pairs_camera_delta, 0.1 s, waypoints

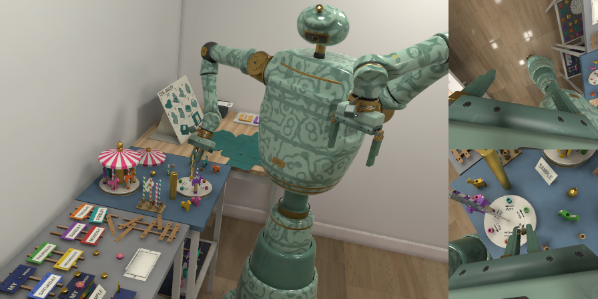R -135 62 1877, -39 92 -3, -81 -33 49, 14. L 328 6 1129, -11 90 42, -65 -38 66, 110. Base. Camera 948, 11 -90 -42

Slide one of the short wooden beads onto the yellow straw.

R: position x=-4 y=+35 z=+17 rotation rx=+0.2 ry=+0.1 rz=+0.1 grip=-3 | L: position x=+0 y=+0 z=+1 rotation rx=-0.1 ry=-0.1 rz=+0.1 | base forward=+0 left=+0 turn_left=+0.0
